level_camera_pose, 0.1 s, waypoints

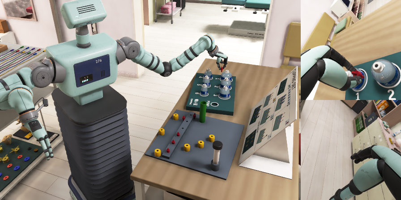R -404 693 792, 0 100 0, 59 0 -81, 81, tips 13 -10 103, 18 89 104, 3 90 105. L 403 778 1578, 5 100 -1, -97 5 -24, 4, tips 14 -27 104, 13 -49 105, 5 -38 52. Base. Camera 925, -2 53 85, 100 3 0
R399673448500600500559500419081t500500500i500500500m500500500 L601695645505600499403505476004t500500500i500500500m500500500 B500500500

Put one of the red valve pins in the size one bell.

L613697663506600500406506466000t501490497i502509497m500501501
